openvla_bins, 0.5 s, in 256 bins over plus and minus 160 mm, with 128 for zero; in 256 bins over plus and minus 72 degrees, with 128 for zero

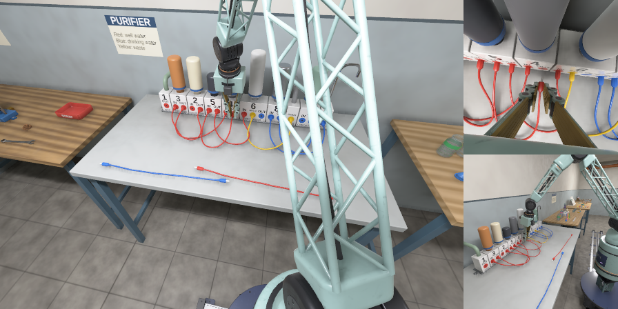R 5 -207 1008, 6 52 85, 98 13 -14, 15. Base. Head -24 45. Camera 651, 0 -71 -70

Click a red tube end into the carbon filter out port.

130 130 148 128 128 128 0 128 128 128 128 128
